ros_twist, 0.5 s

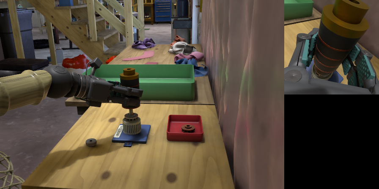R 735 -196 136, 81 47 -34, 50 -87 0, 54. Base. Camera 773 -1020 418, 0 95 -33, 100 -1 -4

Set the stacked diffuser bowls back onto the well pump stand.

twist: {linear: {x: -0.002, y: 0.000, z: -0.069}, angular: {x: 0.00, y: 0.00, z: 0.00}}
gripper: {position: 0.045}
cmd_vel: {linear: {x: 0.000, y: 0.000}, angular: {z: 0.000}}
